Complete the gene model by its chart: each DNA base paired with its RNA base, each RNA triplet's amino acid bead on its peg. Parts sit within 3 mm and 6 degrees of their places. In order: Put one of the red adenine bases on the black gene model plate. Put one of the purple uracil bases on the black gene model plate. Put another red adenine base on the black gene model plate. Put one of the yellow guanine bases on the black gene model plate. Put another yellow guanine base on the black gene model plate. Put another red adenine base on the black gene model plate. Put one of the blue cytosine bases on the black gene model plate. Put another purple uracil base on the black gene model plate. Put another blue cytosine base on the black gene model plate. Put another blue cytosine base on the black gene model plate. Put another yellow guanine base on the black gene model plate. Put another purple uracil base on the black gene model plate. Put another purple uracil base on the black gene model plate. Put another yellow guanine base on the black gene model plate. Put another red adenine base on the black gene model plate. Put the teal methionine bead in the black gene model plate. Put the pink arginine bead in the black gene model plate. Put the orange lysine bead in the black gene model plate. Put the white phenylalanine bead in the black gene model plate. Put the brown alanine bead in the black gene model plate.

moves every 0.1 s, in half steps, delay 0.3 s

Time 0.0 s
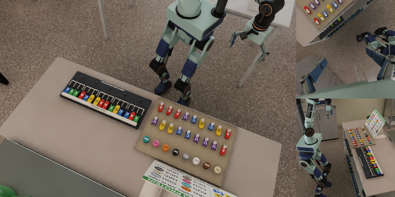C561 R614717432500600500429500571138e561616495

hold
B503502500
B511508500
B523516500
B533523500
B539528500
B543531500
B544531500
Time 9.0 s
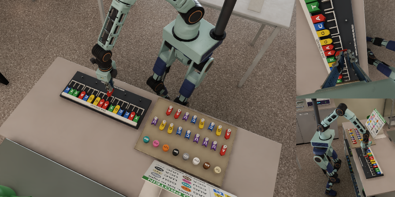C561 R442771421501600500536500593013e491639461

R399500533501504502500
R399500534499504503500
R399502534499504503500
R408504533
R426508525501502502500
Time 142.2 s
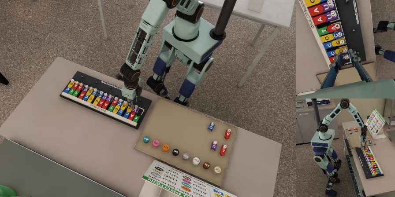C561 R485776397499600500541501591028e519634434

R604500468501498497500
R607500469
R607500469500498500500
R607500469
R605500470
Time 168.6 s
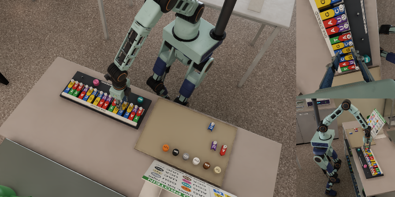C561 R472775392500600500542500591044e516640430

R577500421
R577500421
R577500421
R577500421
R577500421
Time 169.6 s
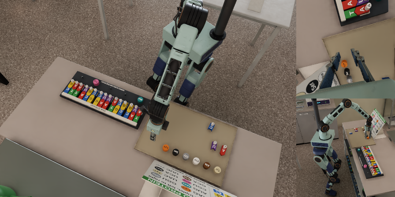C561 R517776347500600501541499591044e542651411

R510522489
R503518497
R500512500
hold
hold
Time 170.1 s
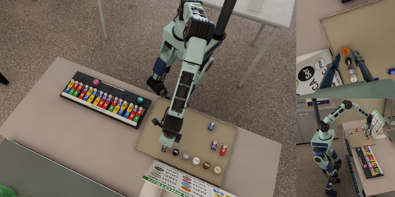C561 R524780340500600501541499591044e545658407

hold
R500508500
R500518500
R500526500
R499526498
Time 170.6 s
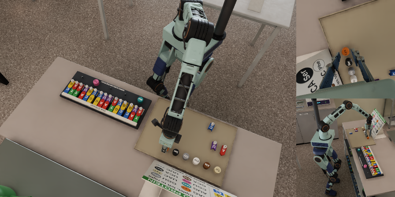C561 R524782340500600500541500591044e545658407

R500518500
R500510500500500500478
hold
R500502500
hold
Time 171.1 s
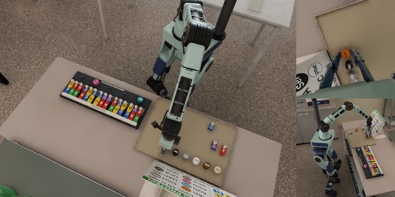C561 R524787340500600500541500591044e545662405

hold
hold
hold
R500486500
R498470501
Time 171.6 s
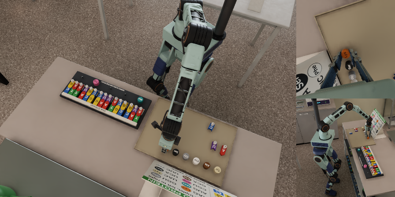C561 R524787340500600500541500591031e545662405

R492452506
R483442516
R464448533
R445466550
R429482563
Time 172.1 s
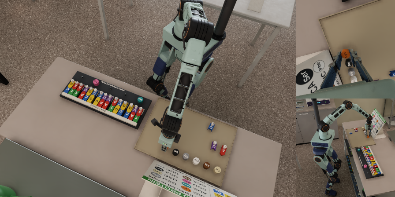C561 R522778342500600500541500591031e544655409

R422492573
R420498573
R420500573
R420500573
R420498573e449482533
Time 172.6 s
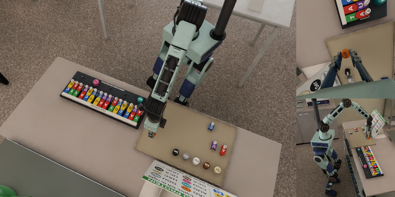C561 R504773359500600500541500591031e535645417

R420500573
R422500573
R420500573
R419500574
R420500573
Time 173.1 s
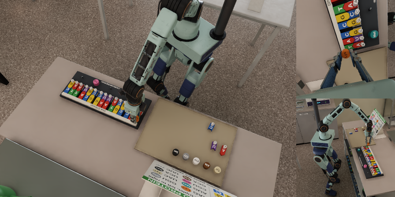C561 R482773378500600500541500591031e521641426

R422500573
R420500571
R420500571
R420500573
R422500573
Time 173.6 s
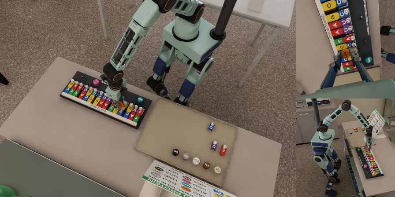C561 R457773400500600500541500591031e508640435

R420500573
R420500571
R422500573
R420500573
R420500573
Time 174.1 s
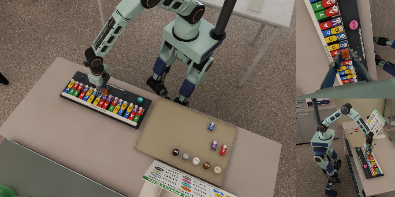C561 R435773419500600500541500591031e496643444

R419500574
R422502571
R427506568
R439512556
R457516538
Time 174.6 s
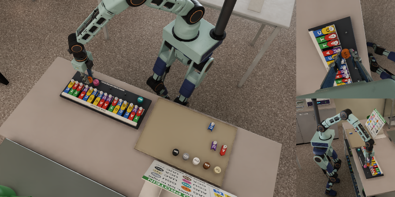C561 R413773439500600500541500591031e483651454

R477518518
R492518506
R500514500
R502510499
R500508500
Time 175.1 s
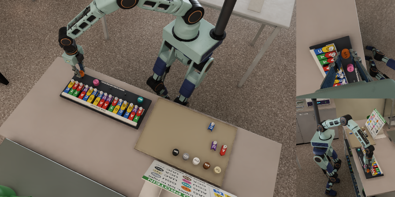C561 R405777446500600500541500591031e477658459

R499506498
hold
hold
hold
R500504500
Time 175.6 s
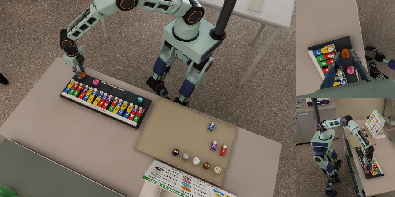C561 R405779446500600500541500591031e476659459

R499508498
R499508498
R500508500
R500508500
R500510500
R500512500
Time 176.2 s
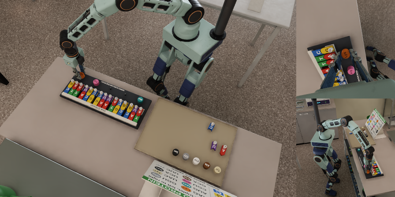C561 R405780446500600500541500591031e476660458

R500512500
R500510500
R500510500
hold
hold
